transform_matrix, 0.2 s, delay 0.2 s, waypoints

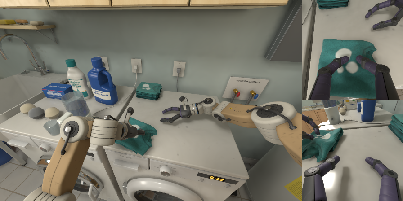R 590 -158 30, 27 87 -41, 93 -35 -14, 60, tips 0 -38 146, 0 38 146. L 494 -5 55, 60 -36 -71, -52 -85 0, 17, tips 0 17 146, 0 -17 147. Base. Head -9 36. Camera 114 -15 490, 80 -12 -59, -15 -99 0
right matrix: 0.264 0.926 0.270 0.590 0.342 -0.352 0.872 -0.158 0.902 -0.138 -0.409 0.030; gripper: 0.060; thumb: 0.000 -0.038 0.146; index: 0.000 0.038 0.146
left matrix: 0.608 -0.520 0.599 0.494 -0.371 -0.854 -0.365 -0.005 0.702 0.000 -0.713 0.055; gripper: 0.017; thumb: 0.000 0.017 0.146; index: 0.000 -0.017 0.147
base: 0.000 0.000 0.000
head: -0.151 0.620

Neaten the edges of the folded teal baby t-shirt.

right matrix: 0.263 0.924 0.277 0.590 0.339 -0.357 0.870 -0.158 0.903 -0.136 -0.407 0.030; thumb: 0.000 -0.038 0.145; index: 0.000 0.039 0.146
left matrix: 0.610 -0.520 0.598 0.491 -0.372 -0.854 -0.364 -0.001 0.700 0.000 -0.714 0.053; thumb: 0.000 0.018 0.146; index: 0.000 -0.016 0.147
base: 0.000 0.000 0.001
head: -0.158 0.620
